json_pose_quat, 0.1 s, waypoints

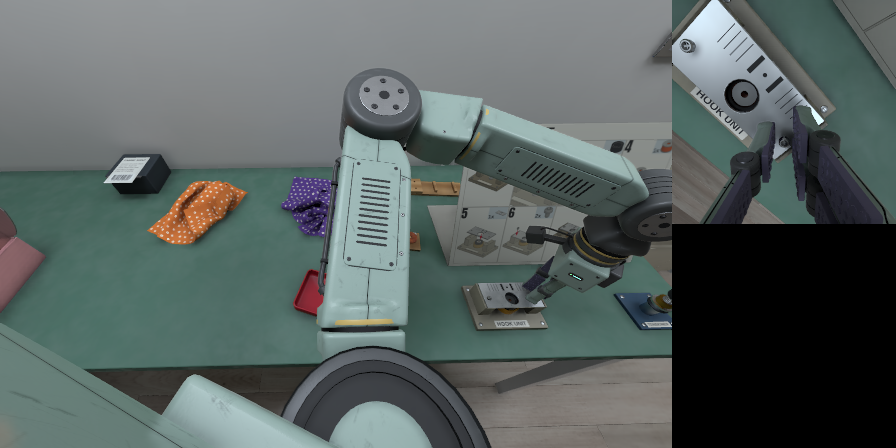R 588 -254 845, 0 0 -100, 95 -32 0, 14. Base. Head 22 50. Camera 227 29 1325, 60 24 -77, 37 -93 0
{"arm": {"position": [0.588, -0.254, 0.845], "rotation": [0.001, 0.813, 0.582, 0.001], "gripper": 0.014}, "base": [0.000, 0.000, 0.000], "head": [0.384, 0.872]}

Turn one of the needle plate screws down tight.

{"arm": {"position": [0.592, -0.257, 0.845], "rotation": [0.001, 0.959, 0.283, 0.001], "gripper": 0.000}, "base": [0.000, -0.001, 0.000], "head": [0.369, 0.869]}
